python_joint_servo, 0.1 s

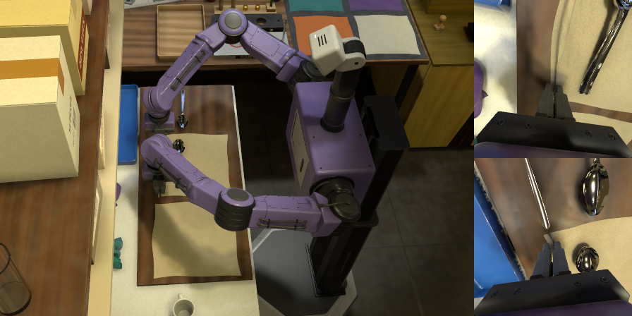R joints 114 39 56 93 -48 -85 -17, 540 -201 13, 0 0 -100, -100 4 0, 9. L joints 105 7 65 72 87 88 -60, 547 -8 13, 0 0 -100, -100 4 0, 8. Torso joints 742. Base. Camera 494 979 1540, -11 -58 -81, -99 10 6
right.servo_j([1.981, 0.688, 0.984, 1.630, -0.831, -1.482, -0.301])
right.gripper.move(0.009)
left.servo_j([1.840, 0.116, 1.136, 1.250, 1.512, 1.537, -1.039])
left.gripper.move(0.008)
torso.move(0.742)
base.move(0.000, 0.000, 0.000)

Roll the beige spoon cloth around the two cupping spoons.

right.servo_j([1.975, 0.701, 0.991, 1.649, -0.846, -1.482, -0.289])
right.gripper.move(0.008)
left.servo_j([1.841, 0.124, 1.136, 1.269, 1.508, 1.529, -1.024])
left.gripper.move(0.007)
base.move(0.000, 0.000, -0.001)
